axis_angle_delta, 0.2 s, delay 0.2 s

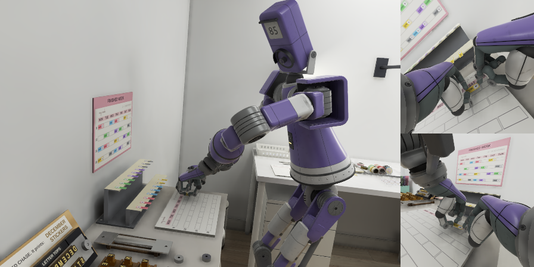R 460 39 39, 35 60 -72, 87 9 49, 0, tips 21 45 81, 17 48 125, 6 43 74, -10 40 66. L 475 87 20, 6 3 -100, -98 19 -5, 1, tips 17 -34 106, 19 -56 108, 7 -44 68, -10 -41 60. Base. Camera 520 1203 519, -7 -98 -21, -100 6 8

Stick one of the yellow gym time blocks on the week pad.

right position: 0.1 0.3 -0.1; thumb: 0.0 0.0 0.0; index: 0.0 0.0 0.0; middle: 0.0 0.0 0.0; ring: 0.0 0.0 0.0
left position: -0.1 0.1 -0.3; rotation: -0.87 0.24 -0.43 0.3; gripper: 0.0; thumb: 0.0 -0.2 -0.1; index: 0.0 0.3 -0.1; middle: 0.0 0.0 0.0; ring: 0.0 0.0 0.0
base: 0.0 0.0 0.0
